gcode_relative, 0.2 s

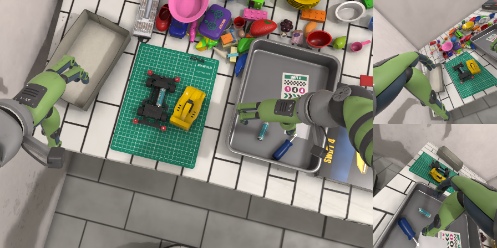R 679 -58 619, 0 -4 -100, 7 100 -4, 92, tips 15 -12 145, 23 94 144, 6 95 144. L 555 327 847, 0 0 -100, -100 0 0, 118, tips 15 27 141, 23 -110 144, 6 -110 144. Camera 454 86 1480, 21 5 -98, 24 -97 0

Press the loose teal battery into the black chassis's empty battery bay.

T1 G91 G1 X-0.1 Y0.0 Z-2.1 A0.0 B0.0 C-0.4 S77.7
T1 M100 (thumb) 0.0 2.0 0.2
T1 M100 (index) 0.0 -7.1 0.0
T1 M100 (middle) 0.0 -7.3 0.0
